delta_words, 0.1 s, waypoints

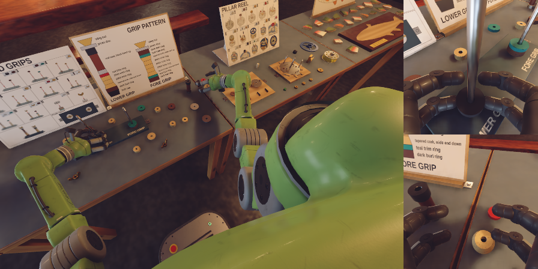R 7 609 719, -64 50 58, 67 1 74, 52, tips 18 -34 133, 18 34 133, -18 34 133, -18 -34 133. L -440 623 392, 28 50 82, 95 0 -32, 14, tips 18 15 128, 18 -15 127, -18 -24 130, -18 24 130. Base. Camera 1458, 0 85 53, 100 0 0

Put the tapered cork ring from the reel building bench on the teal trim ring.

R right 12 down 14 away 18 cw 1 open 1t500500500i500500500m500501501r500499501 L right 0 tipaway 0 open 1t500501500i500500500m500509497r500491497 B501500500
